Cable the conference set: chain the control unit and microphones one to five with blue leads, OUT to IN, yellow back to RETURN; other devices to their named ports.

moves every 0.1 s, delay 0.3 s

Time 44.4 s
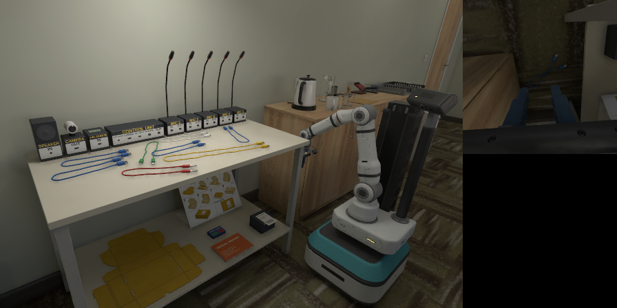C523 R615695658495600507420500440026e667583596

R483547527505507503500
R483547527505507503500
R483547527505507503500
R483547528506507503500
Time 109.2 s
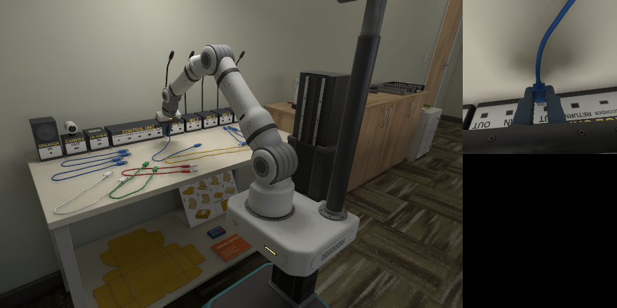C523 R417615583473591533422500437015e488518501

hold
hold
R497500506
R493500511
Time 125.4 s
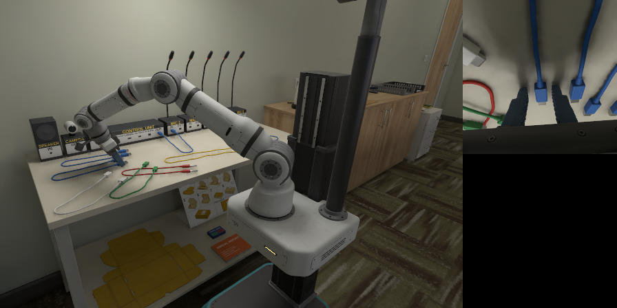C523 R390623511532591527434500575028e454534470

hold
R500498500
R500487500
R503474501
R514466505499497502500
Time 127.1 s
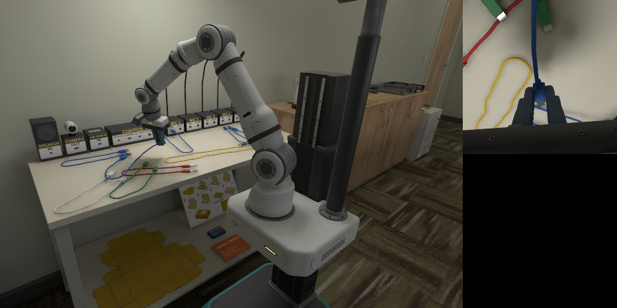C523 R433606532509597523408500539015e495499474

R546498529498485500500
R544499531499485500500
R542499533500485499500
R540500536501484499500
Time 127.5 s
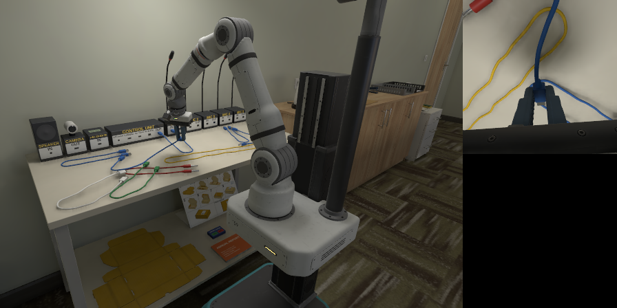C523 R453605544503598520402500517015e506495477

R535501541502483499500
R527502546503482500500
R518502550504480500500
R505504552506480500500
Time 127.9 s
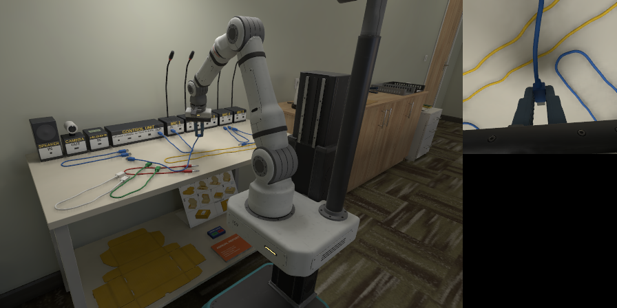C523 R470605559498598519400500494015e513496484

R492504553507481501500
R480504552508482503500
R472505549508483504500
R469506547508484504500
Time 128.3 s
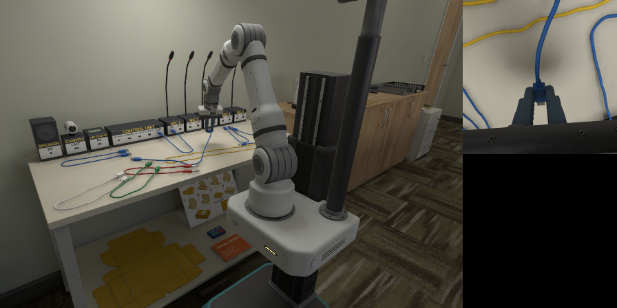C523 R475606581491597524406500466015e513502496

R469507545507486504500
R472510540506489503500
R475515533504492503500
R480516524
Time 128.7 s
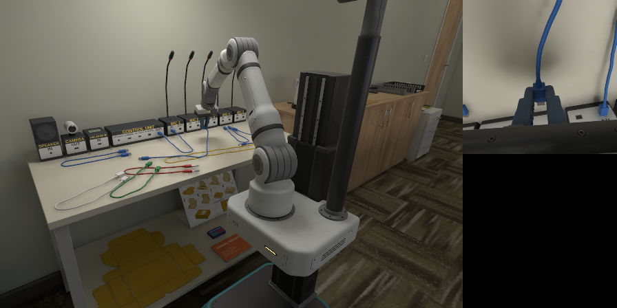C523 R462609604478593531418500442015e508514509

R486515516501499501500
R492508507
hold
R499499500
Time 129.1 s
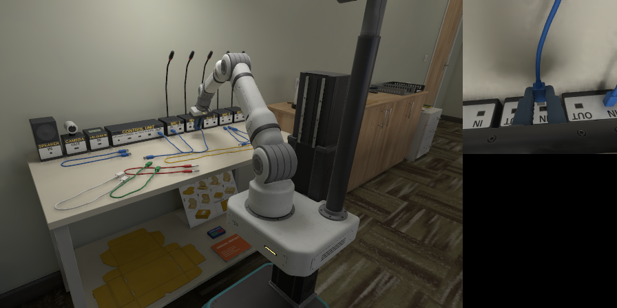C523 R454615615474591532423500437015e504525518

hold
hold
R497500504500499500500
R493501509
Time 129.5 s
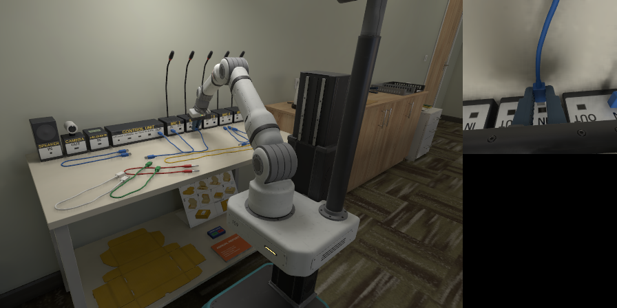C523 R453617616473591533423500437015e503526519

R492502510
R493500508
R495499507
R495500507
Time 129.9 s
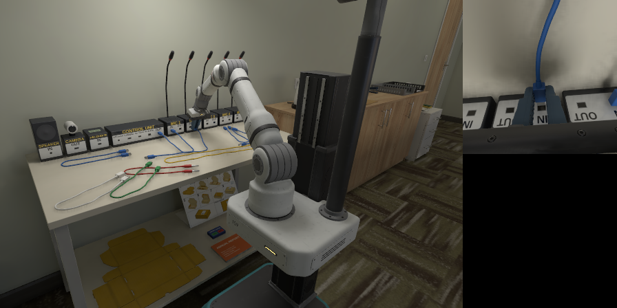C523 R451617618473591532423500436015e502530521

hold
hold
hold
R497500503501500500500
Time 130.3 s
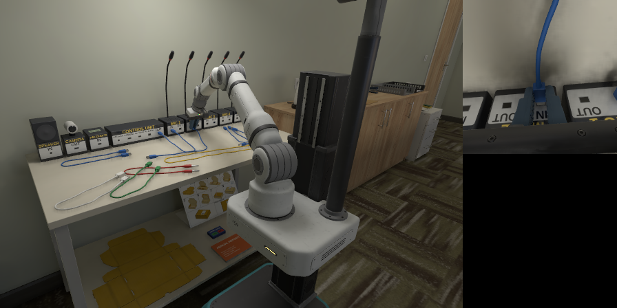C523 R448617621473591532423500436015e501533522

R495500506501500501500
R494500507502500501500
R494500508
R492500509503500502500
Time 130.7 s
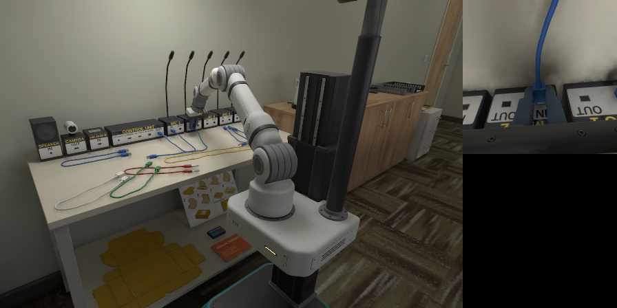C523 R448617622473591532423500436015e501534523

R492500509
hold
hold
R495500506
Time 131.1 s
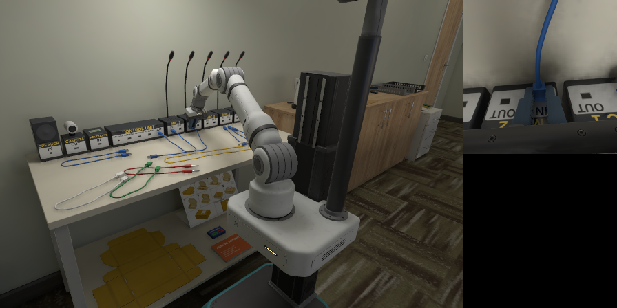C523 R447617623473591532423500436015e500536524

R497500503502500502500
R498500501501500501500
R500500499500500500500
R500500498
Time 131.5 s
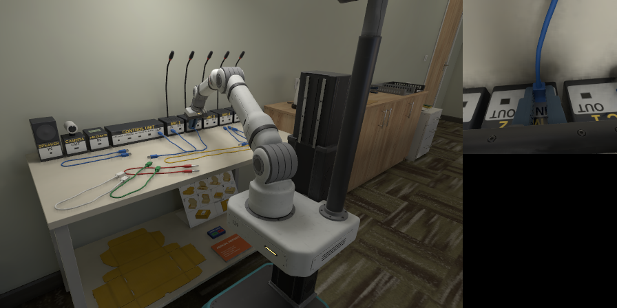C523 R447617623473591533423500436015e500535523

hold
hold
R500500498499500500513
hold
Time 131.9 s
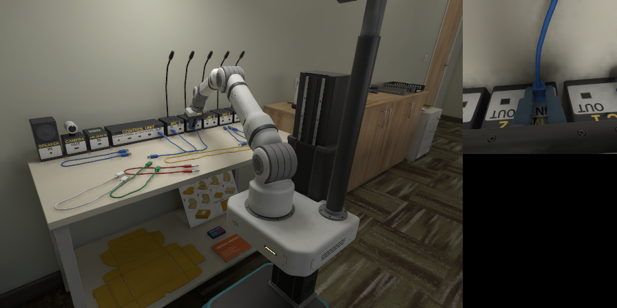C523 R447617623473590533423500436015e500534523

hold
hold
hold
hold
R503489495500499500504
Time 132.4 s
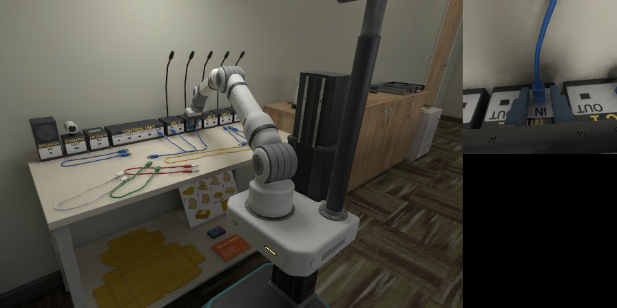C523 R447617622473591532423500436028e500534523

R504479487500497500500
R499476472501492500500
R491483459500485499500
R485490451500480499500
R481496449500478500500
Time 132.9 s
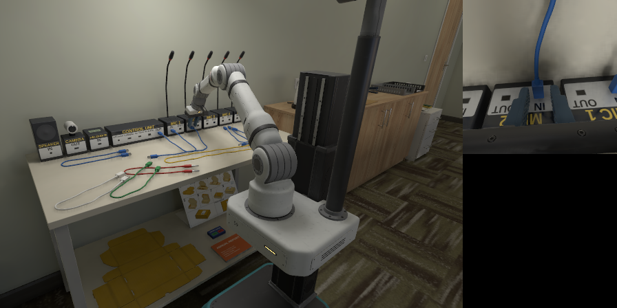C523 R448610616471590531427500432032e502526518

R480500449500477500500
R479500448499477500500
R479500448499477500500
R479500448500476500500
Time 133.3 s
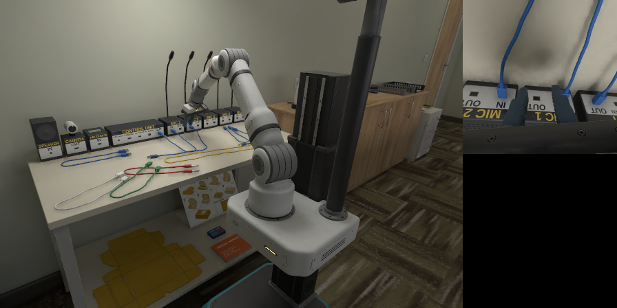C523 R441608595463590521452501412032e503515508

R479500449500476500500
R480500449499477499500
R480500448499477499500
R479500448500477500500
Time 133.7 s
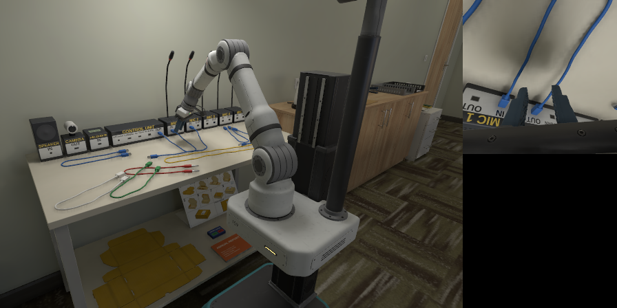C523 R433608572458590507485501401032e501509500

R479500449500477500500
R480501450499477500500
R481506453499479500500
R484512459500482500500
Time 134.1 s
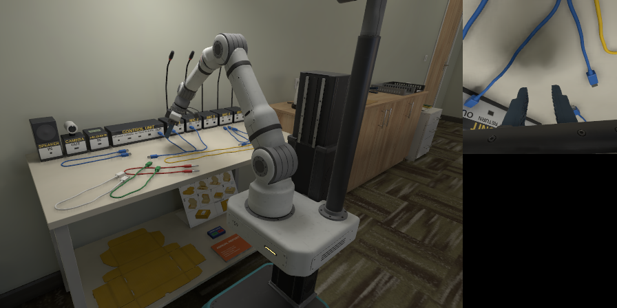C523 R424608550459591493519501402032e498505492

R489517474500488500500
R495519488499494500500
R499512497
R500504500
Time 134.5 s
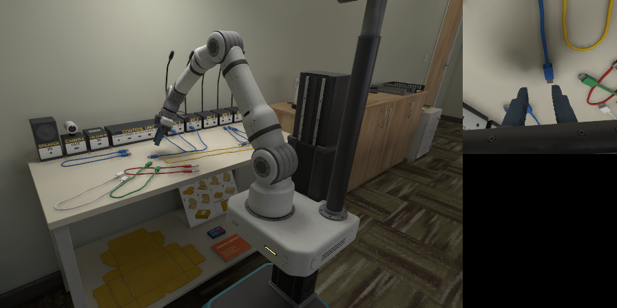C523 R418612533462591482544501410032e494506488

hold
hold
R500508500
R500517499
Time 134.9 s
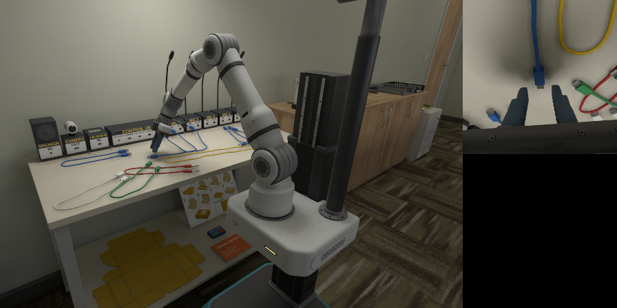C523 R418615532463591481545500411032e492507490

R499520500
R500516500
R500509500
hold
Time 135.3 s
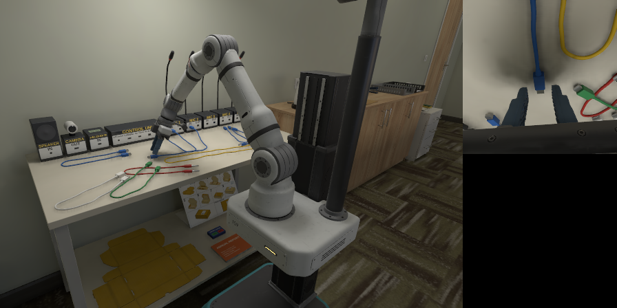C523 R417621532463591481545500411032e490509491

hold
R500500500500500500468
hold
hold
hold
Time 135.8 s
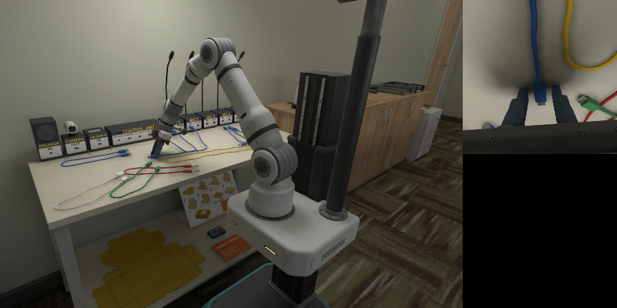C523 R417623532462591481545500411032e490510492

hold
hold
R500498500
R500488500
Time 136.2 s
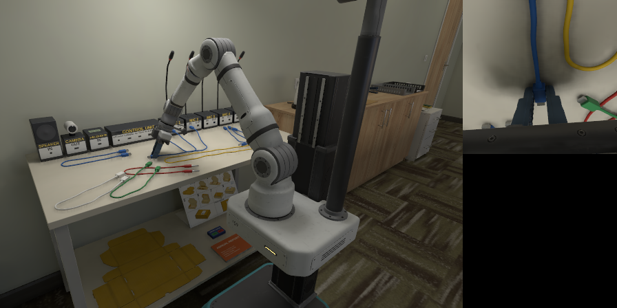C523 R417624532463591481545500411015e490510492

R501476502501502500500
R506468512500508500500
R512468526500515500500
R517480540500522500500
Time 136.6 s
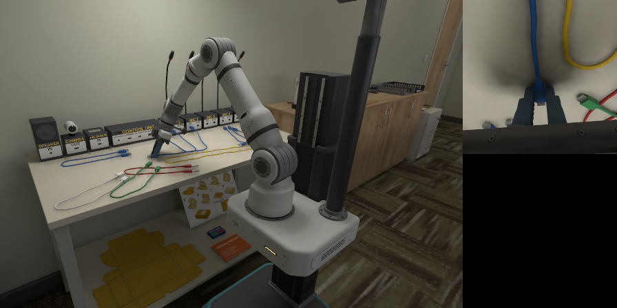C523 R417620532462591481545500411015e492508490

R520492547500527500500
R521500551500529500500
R522500552500529500500
R522500552500530500500
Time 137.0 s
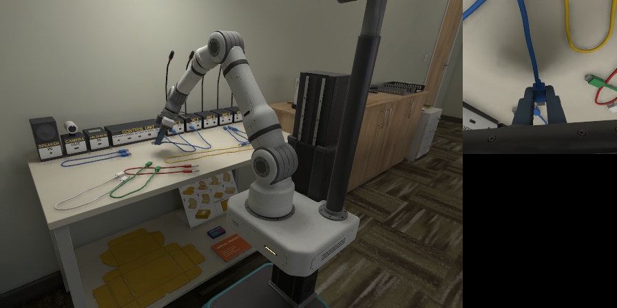C523 R423610545459591491521500402015e498505491

R522500552501530500500
R522500552501530500500
R521499551501530500500
R521500551500529500500
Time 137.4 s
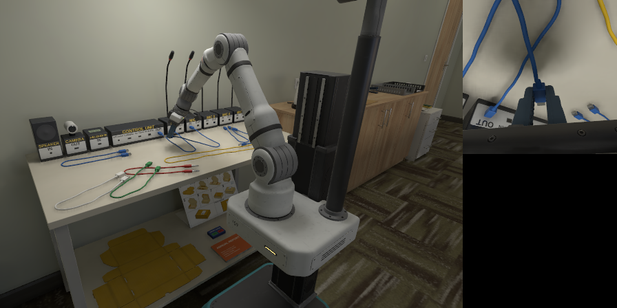C523 R432610567459591509477500403015e501508497

R519502550500528500500
R512508546500523500500
R502513538501516500500
R495516528501509500500
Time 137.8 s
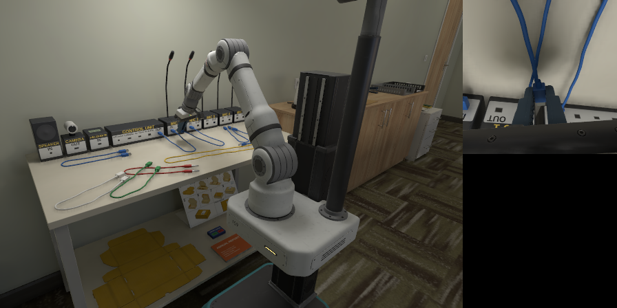C523 R440610590467591526438500422015e501513505

R493514517
R495508508
hold
hold
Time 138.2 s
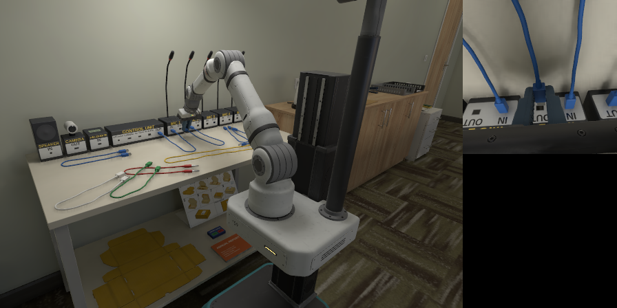C523 R440616605473591533423500436015e498523513

hold
R496501504
R494501508
R493501509
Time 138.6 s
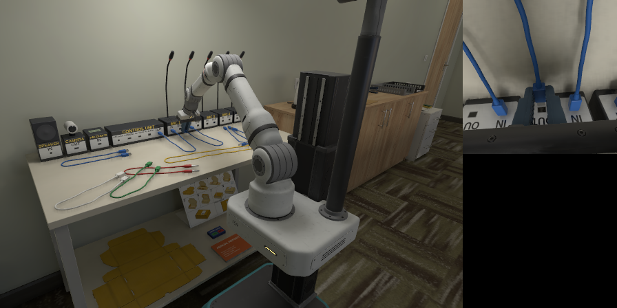C523 R440617606473591533423500436015e497524513

R494500508
R495499507
R496500506
R497499503
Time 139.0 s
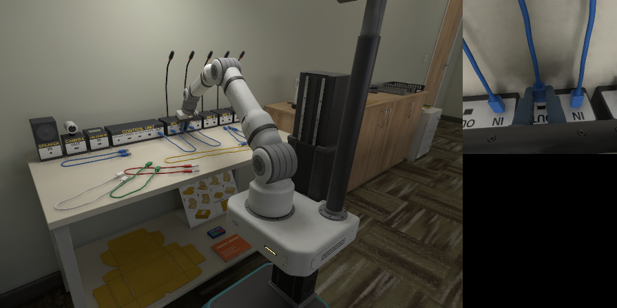C523 R437617610473591533423500436015e496527516

hold
hold
R496500504
R494500507501500501500
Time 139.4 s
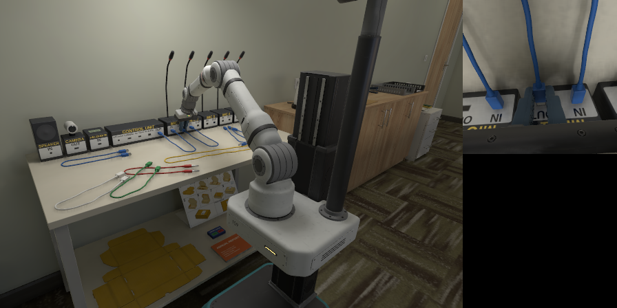C523 R436617611474591532423500436015e495529517

R494500508
R494500508502500502500
R492500510503500502500
R491500511504500502500
